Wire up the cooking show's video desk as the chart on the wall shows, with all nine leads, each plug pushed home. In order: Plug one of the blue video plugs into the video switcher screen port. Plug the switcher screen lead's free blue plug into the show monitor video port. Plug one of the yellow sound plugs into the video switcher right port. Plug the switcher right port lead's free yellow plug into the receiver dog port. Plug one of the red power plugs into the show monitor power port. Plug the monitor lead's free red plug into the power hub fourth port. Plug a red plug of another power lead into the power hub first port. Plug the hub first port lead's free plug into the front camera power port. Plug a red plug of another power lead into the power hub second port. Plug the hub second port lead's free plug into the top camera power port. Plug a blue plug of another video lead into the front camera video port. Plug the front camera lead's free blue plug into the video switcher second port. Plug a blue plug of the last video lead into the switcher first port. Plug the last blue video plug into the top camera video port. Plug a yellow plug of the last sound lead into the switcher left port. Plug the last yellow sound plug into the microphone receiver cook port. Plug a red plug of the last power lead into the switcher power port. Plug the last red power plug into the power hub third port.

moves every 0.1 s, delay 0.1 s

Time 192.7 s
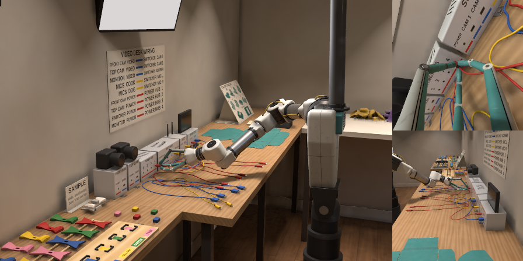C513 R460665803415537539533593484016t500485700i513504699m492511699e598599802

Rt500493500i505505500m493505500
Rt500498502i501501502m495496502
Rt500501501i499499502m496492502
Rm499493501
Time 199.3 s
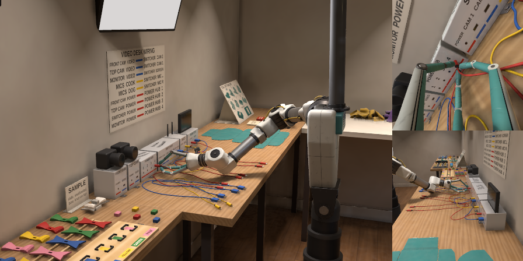C513 R458666803409524535522597491017t500484698i511509692m489509692e600605801

Rt500481501i506502505m494502505
Rt500480502i499498505m500497505
Ri496496504m503496504
Ri498498503m501498504
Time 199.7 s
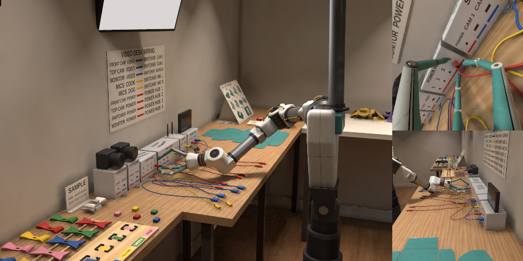C513 R458666803409524535522597491040t500462699i517511696m483511696e599605801

hold
hold
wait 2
R506489497499502496500
R511479494497504492500
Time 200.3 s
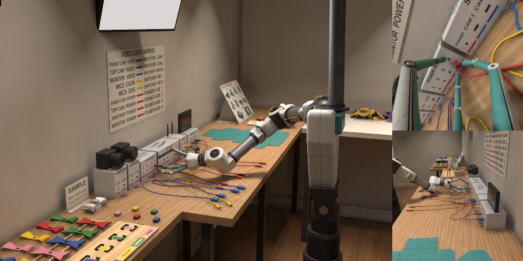C513 R459665803409524535522597491041t500460699i517510699m483510699e599605801

R516470490493510486500
R520467487489517481500
R521468484487521477500
R525473482483528474500e467455493
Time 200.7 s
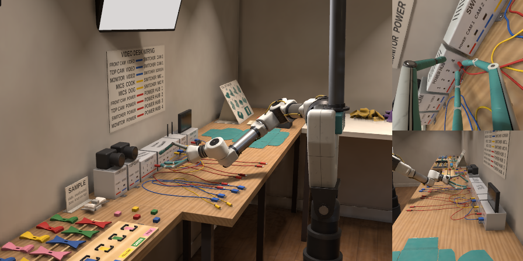C513 R463658802416536541532593482041t500460699i517510699m483510699e600597803

R528475479480535473500
R531479477476543474500
R533482475474549477500
R535487474473553483500
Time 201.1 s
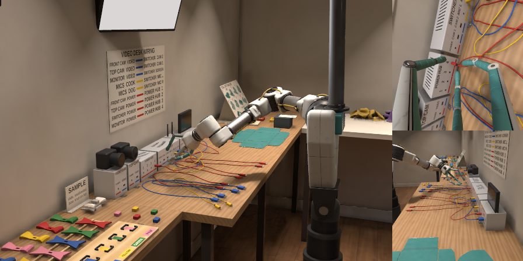C513 R473652798447566554543575450041t500460699i517510699m483510699e589583800

R535490474474556488500e460487477
R536494476476558493500e472494483
R536497477478559497500e485497490
R538500478479559501500
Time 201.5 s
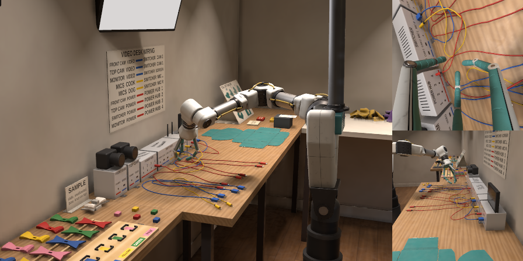C513 R487651790491587549511550414041t500460699i517510699m483510699e576578793

R539502479481560504500
R541504480484560506500
R541506480486560508500e531510518
R541507480489561509500e540508521
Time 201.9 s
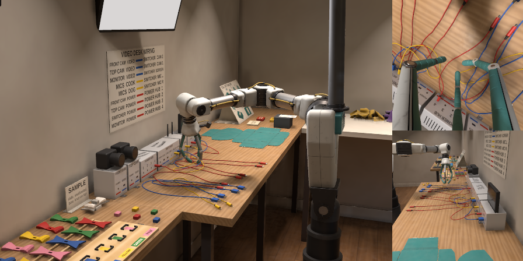C513 R501652782514596526451529418041t500460699i517510699m483510699e578579794

R542509480492561510500e547507522
R542511479494561511500e550508521
R542513479496561511500e553509519
R540517479498559509500e550510516
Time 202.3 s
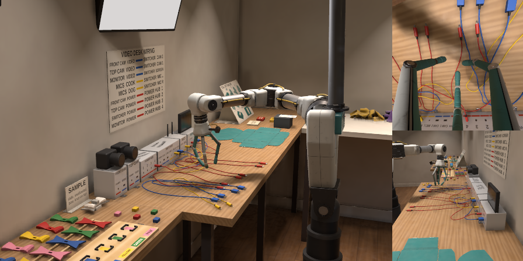C513 R514656774513599506407514465041t500460699i517510699m483510699e591582801

R537520480499555508500
R529523483500545505500
R520524488500532504500
R512520493500519502500
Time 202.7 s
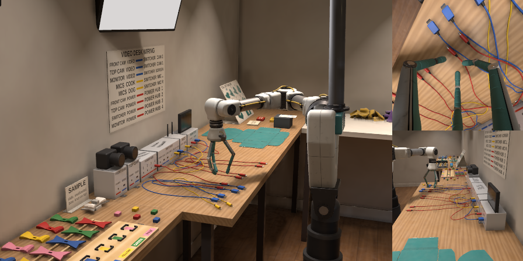C513 R525662768504600499403504525041t500460699i517510699m483510699e606585806

R505512496
hold
hold
hold
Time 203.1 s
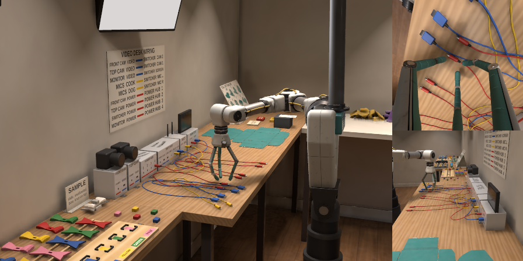C513 R528668767502600499409502541041t500460699i517510699m483510699e609587806

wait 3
R499500497
R498502495501501500500
R497504494
R497506494500502499500
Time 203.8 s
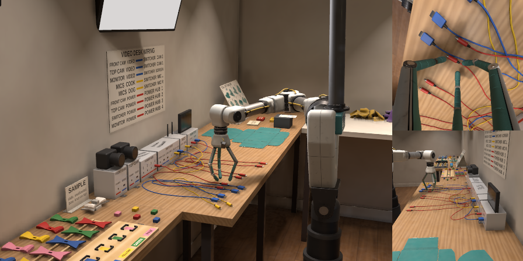C513 R527668766502600499409502541041t500460699i517510699m483510699e609587806

R499506496
R500507498500501500500
R501506498
R502504498
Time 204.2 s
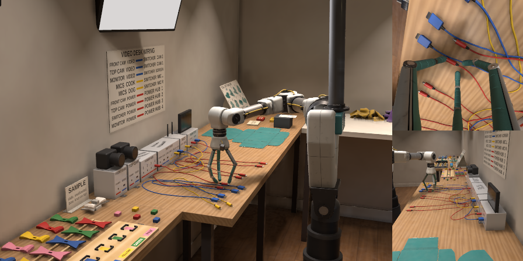C513 R527671765503600499410503543041t500460699i517510699m483510699e607588806

R502503498
R502502498
Rt500501500
hold
